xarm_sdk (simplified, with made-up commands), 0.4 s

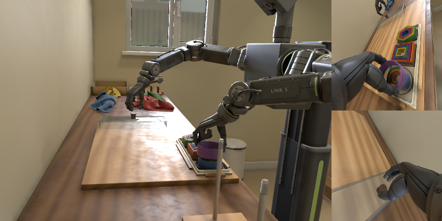R 586 -250 105, -1 1 -100, 85 53 0, 36, tips 12 15 104, 20 64 105, 5 64 105, -9 34 56, -18 33 50. L 378 222 92, 0 0 -100, -71 71 0, 73, tips 12 3 104, 20 -83 105, 5 -83 105, -9 -36 47, -18 -35 43. Base. Camera 653 1009 388, -16 -96 -22, -99 15 4
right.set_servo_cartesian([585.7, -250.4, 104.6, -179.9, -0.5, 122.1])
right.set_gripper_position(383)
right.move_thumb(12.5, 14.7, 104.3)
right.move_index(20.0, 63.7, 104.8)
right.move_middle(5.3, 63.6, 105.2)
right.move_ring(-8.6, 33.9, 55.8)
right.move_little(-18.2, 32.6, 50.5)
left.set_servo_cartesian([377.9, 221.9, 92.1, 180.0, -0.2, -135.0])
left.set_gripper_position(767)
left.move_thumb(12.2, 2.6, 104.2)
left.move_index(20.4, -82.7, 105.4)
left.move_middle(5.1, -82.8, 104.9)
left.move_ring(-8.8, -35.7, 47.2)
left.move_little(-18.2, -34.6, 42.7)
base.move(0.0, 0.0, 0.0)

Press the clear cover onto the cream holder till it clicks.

right.set_servo_cartesian([594.5, -263.0, 102.2, -179.7, 0.0, 120.1])
right.set_gripper_position(386)
right.move_thumb(12.5, 14.4, 104.5)
right.move_index(20.0, 63.3, 105.1)
right.move_middle(5.3, 64.0, 105.7)
right.move_ring(-8.7, 34.0, 55.3)
right.move_little(-17.4, 32.7, 50.2)
left.set_servo_cartesian([377.8, 222.1, 92.1, 180.0, -0.3, -135.0])
left.set_gripper_position(613)
left.move_thumb(12.9, -11.5, 105.3)
left.move_index(18.4, -75.7, 106.4)
left.move_middle(6.1, -75.8, 105.9)
left.move_ring(-8.5, -35.5, 47.3)
left.move_little(-17.8, -34.6, 42.6)
base.move(0.0, -0.2, 0.0)
